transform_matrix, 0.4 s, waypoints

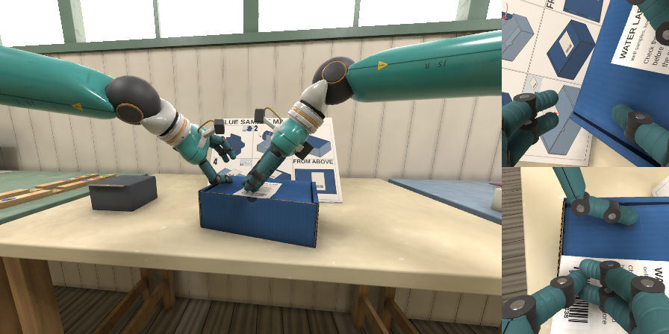R 540 40 903, 11 60 -79, 99 -17 1, 0, tips 0 -7 146, 12 3 146, -12 0 143. L 621 108 922, 69 -46 -56, -68 -13 -72, 49, tips 0 34 145, 12 -33 147, -12 -33 147. Base. Camera 191 9 999, 98 9 -17, 9 -100 0
right matrix: 0.130 0.985 0.112 0.540 0.779 -0.171 0.603 0.040 0.613 0.009 -0.790 0.903; gripper: 0.000; thumb: 0.000 -0.007 0.146; index: 0.012 0.003 0.146; middle: -0.012 0.000 0.143
left matrix: -0.262 -0.678 0.687 0.621 -0.878 -0.128 -0.461 0.108 0.400 -0.724 -0.562 0.922; gripper: 0.049; thumb: 0.000 0.034 0.145; index: 0.012 -0.033 0.147; middle: -0.012 -0.033 0.147
base: 0.000 0.000 0.000

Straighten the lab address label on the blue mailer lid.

right matrix: 0.133 0.985 0.106 0.577 0.779 -0.170 0.604 0.050 0.613 0.002 -0.790 0.898; thumb: 0.000 -0.004 0.144; index: 0.012 0.002 0.146; middle: -0.012 0.003 0.146
left matrix: -0.258 -0.680 0.686 0.622 -0.879 -0.128 -0.458 0.108 0.400 -0.721 -0.565 0.914; gripper: 0.063; thumb: 0.000 0.047 0.147
